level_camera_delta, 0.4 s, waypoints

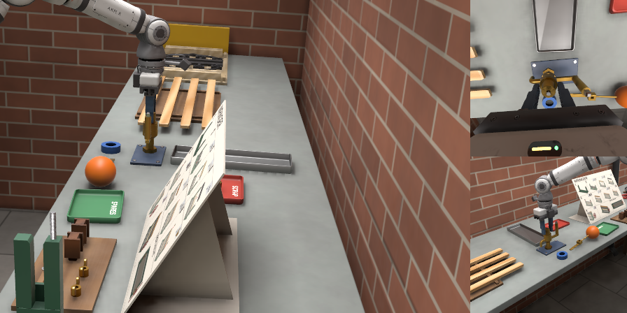R -186 530 1778, 0 100 0, 0 0 -100, 37. Camera 636, 2 33 94, 100 -7 0

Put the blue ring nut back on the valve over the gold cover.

R500495500500500500501
